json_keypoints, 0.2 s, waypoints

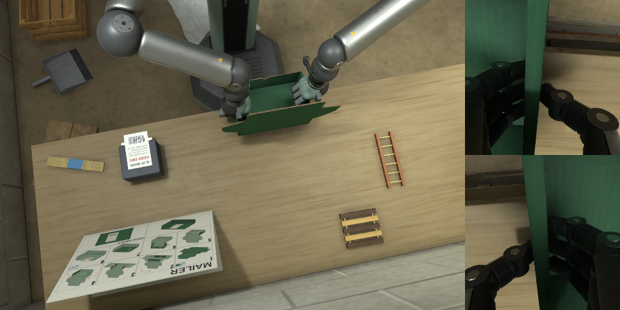R 492 -111 894, 1 0 -100, -1 100 0, 3, tips 0 -10 141, 23 11 144, 0 11 145, -23 10 145. L 483 138 898, 0 0 -100, 0 100 0, 4, tips 0 3 142, 23 -18 145, 0 -18 145, -23 -18 145. Base. Camera 846 -193 2009, -19 4 -98, 19 98 0
{"right": {"points": [491.0, -111.4, 1013.9, 492.5, -122.8, 893.9, 492.3, -99.4, 893.9], "thumb": [0.0, -10.4, 141.3], "index": [23.0, 11.1, 144.5], "middle": [0.0, 10.7, 145.1], "ring": [-23.0, 10.4, 144.7]}, "left": {"points": [483.3, 137.9, 1017.6, 483.1, 149.5, 897.5, 483.1, 125.7, 897.6], "thumb": [0.0, 3.4, 141.7], "index": [23.0, -17.9, 145.1], "middle": [0.0, -18.1, 145.0], "ring": [-23.0, -18.4, 144.8]}, "base": [0.0, 0.0, 0.000]}

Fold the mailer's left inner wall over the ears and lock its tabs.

{"right": {"points": [490.2, -112.6, 1006.1, 491.1, -123.3, 886.2, 491.0, -102.8, 886.1], "thumb": [0.0, 9.2, 131.3], "index": [23.0, 0.4, 140.5], "middle": [0.0, -1.1, 140.2], "ring": [-23.0, 0.2, 140.8]}, "left": {"points": [483.5, 138.0, 1013.7, 483.1, 148.2, 893.7, 483.1, 127.9, 893.7], "thumb": [0.0, -13.0, 130.9], "index": [23.0, -7.0, 141.7], "middle": [0.0, -7.2, 141.6], "ring": [-23.0, -7.4, 141.4]}, "base": [-0.1, -0.1, 0.000]}
